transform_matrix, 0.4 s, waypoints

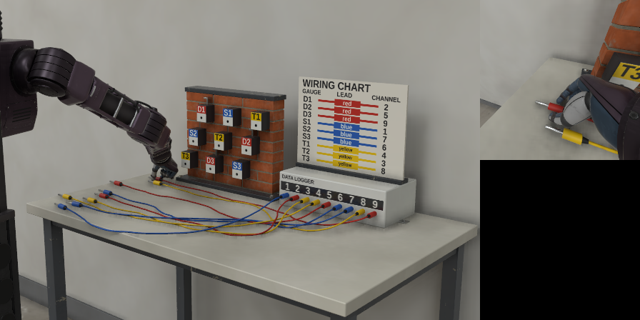R 672 -110 15, 21 54 -82, 93 -36 0, 11, tips 12 22 105, 12 56 105, 5 36 62, -8 34 55, -18 32 50. Base. Camera -1294 -1158 561, 91 35 -22, 36 -93 0
matrix: 0.301 0.931 0.206 0.672 0.761 -0.365 0.536 -0.110 0.574 -0.004 -0.819 0.015; gripper: 0.011; thumb: 0.012 0.022 0.105; index: 0.012 0.056 0.105; middle: 0.005 0.036 0.062; ring: -0.008 0.034 0.055; little: -0.018 0.032 0.050
base: 0.000 0.000 0.000

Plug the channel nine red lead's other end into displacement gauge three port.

matrix: 0.303 0.930 0.207 0.673 0.761 -0.367 0.535 -0.109 0.573 -0.005 -0.819 0.012; gripper: 0.006; thumb: 0.013 0.028 0.105; index: 0.012 0.051 0.105; ring: -0.008 0.034 0.054
